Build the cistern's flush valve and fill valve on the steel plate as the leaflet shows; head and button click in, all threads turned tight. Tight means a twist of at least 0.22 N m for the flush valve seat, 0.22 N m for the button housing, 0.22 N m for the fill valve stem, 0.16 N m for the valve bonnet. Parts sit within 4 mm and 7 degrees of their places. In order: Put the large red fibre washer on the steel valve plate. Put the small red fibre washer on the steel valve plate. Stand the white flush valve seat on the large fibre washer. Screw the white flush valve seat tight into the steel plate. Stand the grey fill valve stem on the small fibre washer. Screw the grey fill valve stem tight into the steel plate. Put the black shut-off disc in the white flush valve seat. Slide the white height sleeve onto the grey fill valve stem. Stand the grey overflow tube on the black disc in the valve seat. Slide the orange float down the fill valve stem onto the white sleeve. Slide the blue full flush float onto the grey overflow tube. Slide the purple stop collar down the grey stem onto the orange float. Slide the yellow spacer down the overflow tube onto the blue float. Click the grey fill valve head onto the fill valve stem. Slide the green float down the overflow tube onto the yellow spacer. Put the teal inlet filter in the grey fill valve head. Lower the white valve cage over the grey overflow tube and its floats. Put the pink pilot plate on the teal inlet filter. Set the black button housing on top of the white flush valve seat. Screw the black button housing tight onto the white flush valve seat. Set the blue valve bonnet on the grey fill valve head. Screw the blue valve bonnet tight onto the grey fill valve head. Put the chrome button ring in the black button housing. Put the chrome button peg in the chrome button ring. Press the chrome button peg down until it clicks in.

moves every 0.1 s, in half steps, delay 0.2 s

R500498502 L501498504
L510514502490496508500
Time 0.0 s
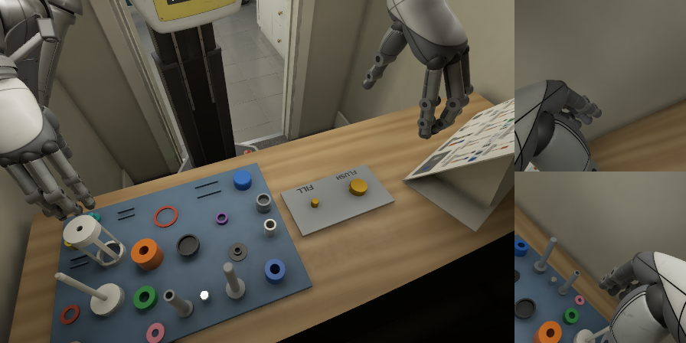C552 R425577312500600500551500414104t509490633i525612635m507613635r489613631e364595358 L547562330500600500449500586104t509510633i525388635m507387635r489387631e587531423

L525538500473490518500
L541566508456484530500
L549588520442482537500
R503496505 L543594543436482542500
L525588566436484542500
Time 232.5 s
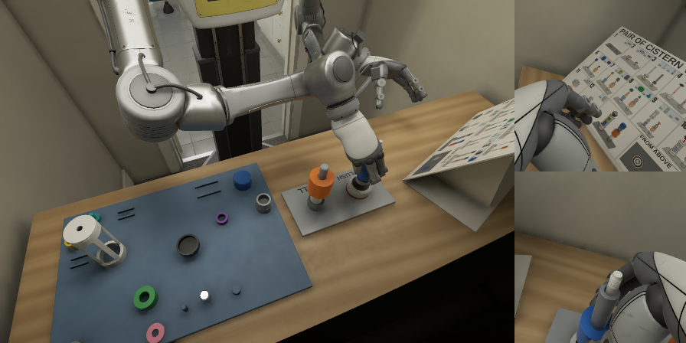C552 R559621346536593508520501402036t514523634i526574635m507576636r489546560e450569342 L592614400523546414403500474104t509510633i525388635m506387635r489387631e543610520

R498500502t498512497
Rt498512497
Rt498512498
Rt499506499i499497499m500497499
Rt500500501i499500500m500499500
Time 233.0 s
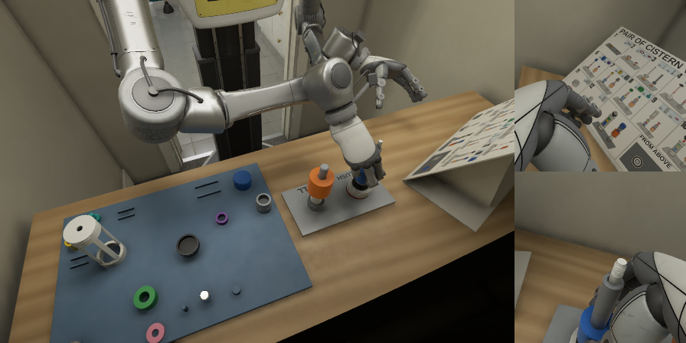C552 R559623346536593508519501402036t514523634i526574636m507576635r489546560e450570343 L592614400523546414403500474104t509510633i525388635m506387635r489387631e543610520

Rt500499500i500501500m500501500
hold
Rt500500499i500501500m500502500
Rt500499500i500502500
Rt499495500i500505500m500505500r500500501
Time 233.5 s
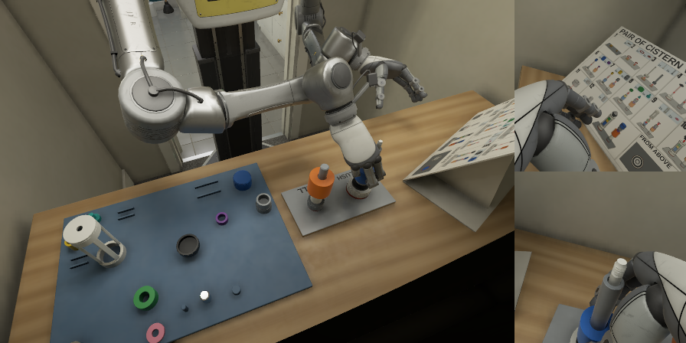C552 R559623346536593508519501402039t514521634i526575636m507578636r489546560e450570343 L592614400523546414403500474104t509510633i525388635m506387635r489387631e543610520

Ri500508500m500505500r500498505
Rt500498500r500499506
Rr500499506
Rr500499506
hold
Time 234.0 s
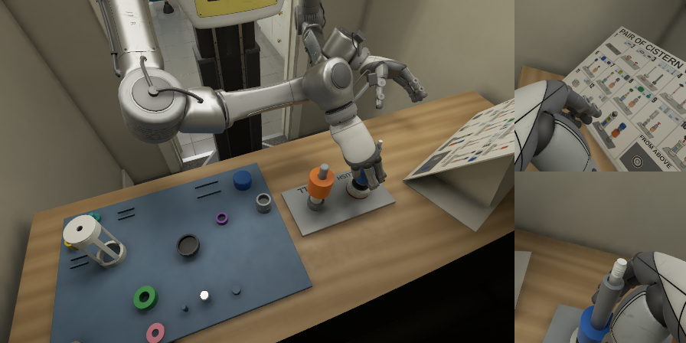C552 R559623346536593508519501402050t513517634i526583636m507583636r489545565e450570343 L592614400523546414403500474104t509510633i525388635m506387635r489387631e543610520

R492486500r500499503
R484462497
R474438495r500500501
R468422495e475454473
R464416495
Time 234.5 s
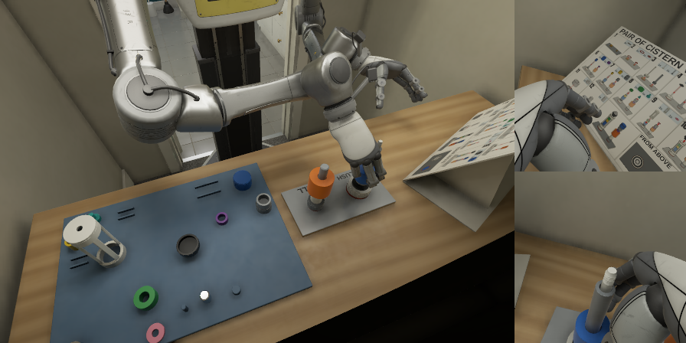C552 R556616346536593508519501402050t513518634i526584636m507583636r489543571e448567341 L592614400523546414403500474104t509510633i525388635m506387635r489387631e543610520

R462412493500500502500
R444426490500502504500
R415446485498504508500e437460476
R387468482498506512500e415464479
R375484481500506512500e400474486
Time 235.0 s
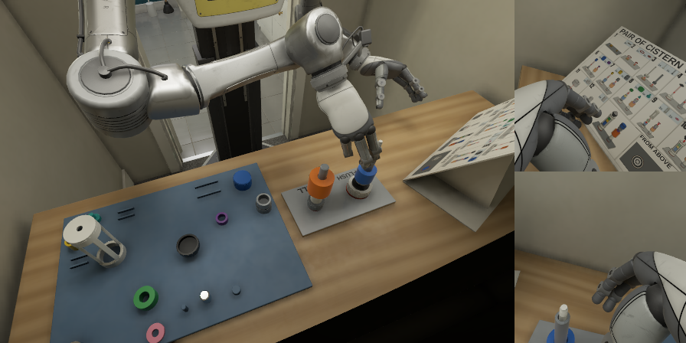C552 R546599344535593507518501402050t513518634i526584636m507583636r489544571e441558335 L592614400523546414403500474104t509510633i525388635m506387635r489387631e543610520

R373500483499504514500e394482494
R373514483497504516500e396484500
R382536486497502518500e406492508
R394562490497500520500e419506515
R404580490497500522500e431514517
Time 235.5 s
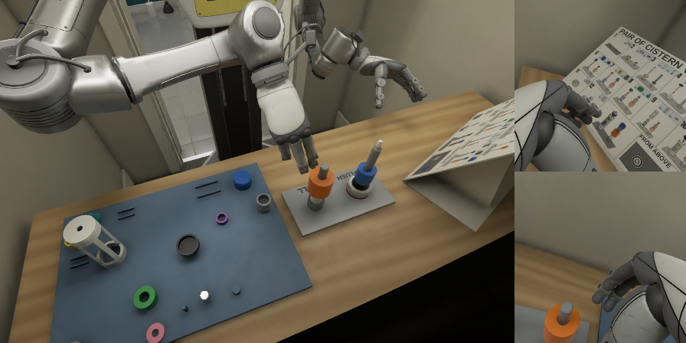C552 R514598339525597504514500401050t513518634i526584636m507583636r489544571e417552333 L592614400523546414403500474104t509510633i525388635m506387635r489387631e543610520

R406584486497502522500e437518520
R405578478497504520500e435512522
R401568470497508518500e433506524
R407556466497510514500e437500524
R417550469500510512500e445498522
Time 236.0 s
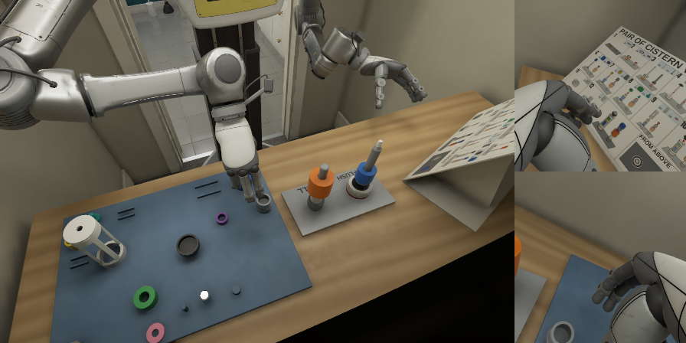C552 R489618334508600501513500401050t513518634i526584636m507583636r489544571e398555337 L592614400523546414403500474104t509510633i525388635m506387635r489387631e543610520

R437546478500506508500
R459544484500504506500
R476534493498504504500
R490518498
hold
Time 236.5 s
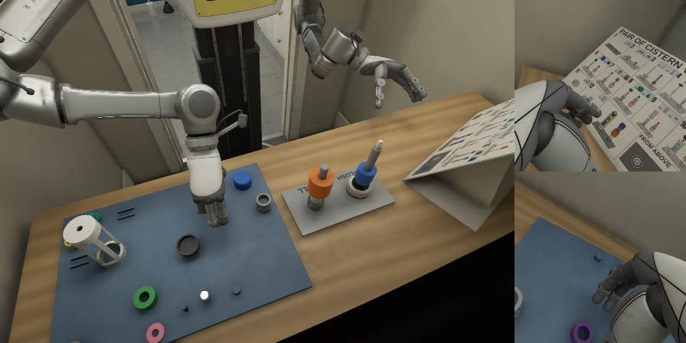C552 R471631327500600500506500400050t513518634i526584636m507583636r489544571e385557343 L592614400523546414403500474104t509510633i525388635m506387635r489387631e543610520

R502498502
hold
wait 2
R502496502
hold
R502498502
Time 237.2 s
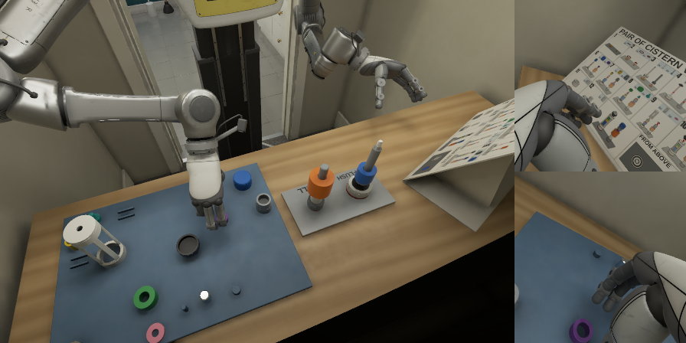C552 R471632327500600500505500400050t513518634i526584636m507583636r489544571e385557344 L592614400523546414403500474104t509510633i525388635m506387635r489387631e543610520

hold
hold
R500510500t500502500i500498500m500498500
R500522500
R500530502502500500500t500507499i499496499m500496499r500500498
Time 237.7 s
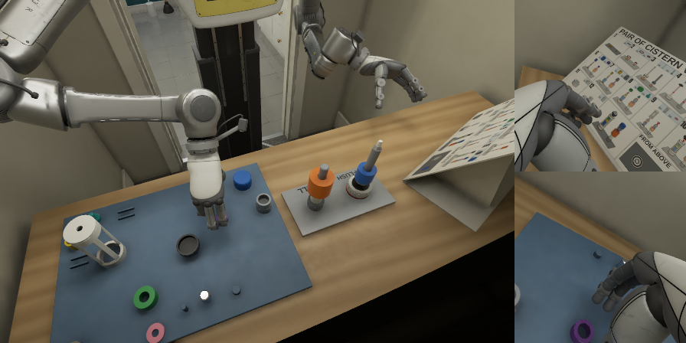C552 R471632327500600500505500400049t513518634i526584636m507583636r489544571e385558344 L592614400523546414403500474104t509510633i525388635m506387635r489387631e543610520

R500530502t500502500i500498500m500499500r500499500e506512502
R500528502t500503500i500498500m500498500r500500499
R502522502t500499500i500500501m500501500r500500501
R500514502t500499500
R500504502m500501500
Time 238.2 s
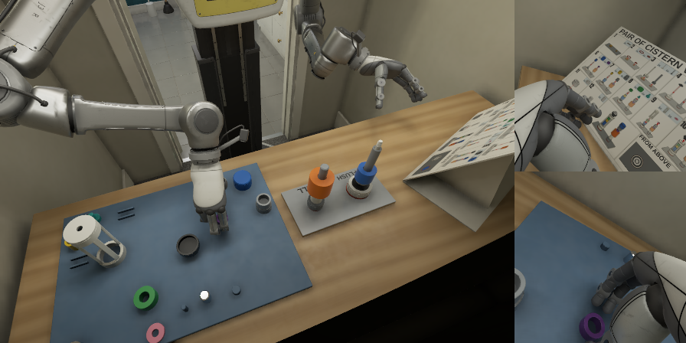C552 R472640327500600501505501400041t514522634i526580636m507580635r489543570e386562344 L592614400523546414403500474104t509510633i525388635m506387635r489387631e543610520

Ri500500499
hold
Rt500501500i500496499m500498500
Rt501505500i500496500m500495500
Ri500496500m500495500
Ri500496500m500495500
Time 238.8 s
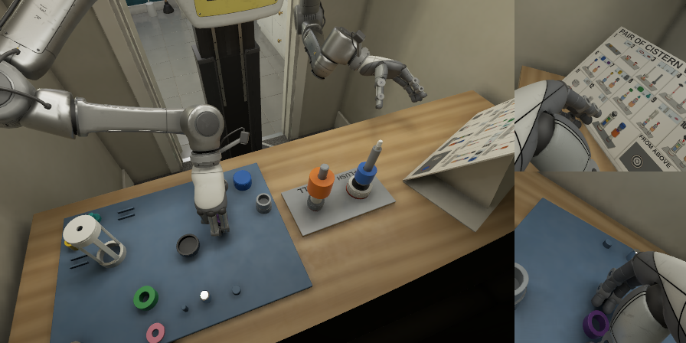C552 R472641327500600501505501400039t514522634i525577635m507579635r489543571e386562345 L592614400523546414403500474104t509510633i525388635m506387635r489387631e543610520

Rt501503500i500496500m500495500
Rt500503500i500496500m500495500
Rt501503500i500496500m500495500
Rt501503500i500496500m500495500
Rt501504500i500496500m500495500
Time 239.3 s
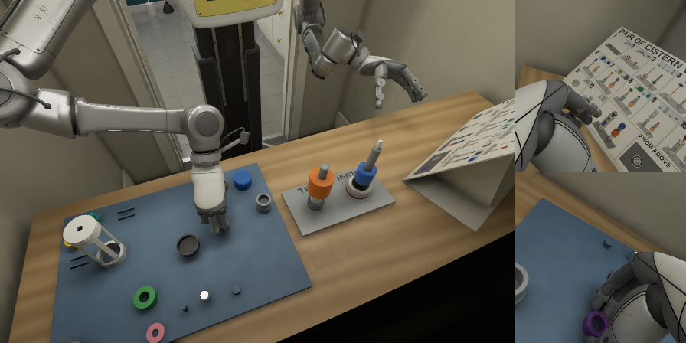C552 R472641327500600501505501400027t515528634i525571635m507571635r489543571e386562345 L592614400523546414403500474104t509510633i525388635m506387635r489387631e543610520

Rt500499500i500496500m500500499
Ri500496500m500501499
Rt500504499i500500499m500497499
Rt501510498i500499499m500495499r500500498
Rt501510498r500500497
